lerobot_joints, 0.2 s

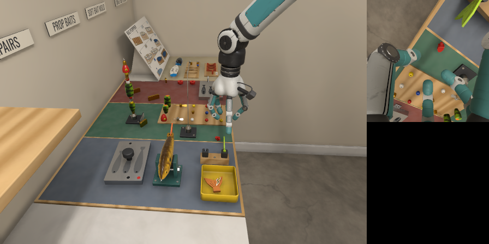R joints 15 33 104 0 43 -21, 572 -137 97, 0 1 -100, 100 10 0, 45, tips 0 -31 147, 113 -37 129, 18 25 146, -18 25 147, -112 -37 130. Torso joints 735. Base. Camera 368 517 529, 41 -72 -56, -88 -48 -3
{"j1.pos": 15.2, "j2.pos": 32.8, "j3.pos": 104.0, "j4.pos": 0.5, "j5.pos": 43.2, "j6.pos": -21.0, "grip.pos": 29, "thumb_x.pos": 0.0, "thumb_y.pos": -30.7, "thumb_z.pos": 146.7, "index_x.pos": 113.0, "index_y.pos": -36.6, "index_z.pos": 129.1, "middle_x.pos": 17.6, "middle_y.pos": 24.6, "middle_z.pos": 146.5, "ring_x.pos": -18.1, "ring_y.pos": 24.8, "ring_z.pos": 146.5, "little_x.pos": -112.5, "little_y.pos": -36.6, "little_z.pos": 129.5, "t1.pos": 734.8, "forward.pos": 0.0, "left.pos": 0.0, "turn_left.pos": 0.0}

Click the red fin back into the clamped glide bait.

{"j1.pos": 15.1, "j2.pos": 34.7, "j3.pos": 104.6, "j4.pos": 0.4, "j5.pos": 40.8, "j6.pos": -30.4, "grip.pos": 29, "thumb_x.pos": 0.0, "thumb_y.pos": -30.4, "thumb_z.pos": 147.0, "index_x.pos": 113.0, "index_y.pos": -36.5, "index_z.pos": 129.2, "middle_x.pos": 17.2, "middle_y.pos": 24.4, "middle_z.pos": 146.5, "ring_x.pos": -18.1, "ring_y.pos": 24.2, "ring_z.pos": 146.4, "little_x.pos": -112.6, "little_y.pos": -36.5, "little_z.pos": 129.8, "t1.pos": 734.8, "forward.pos": -0.1, "left.pos": 0.0, "turn_left.pos": 0.0}
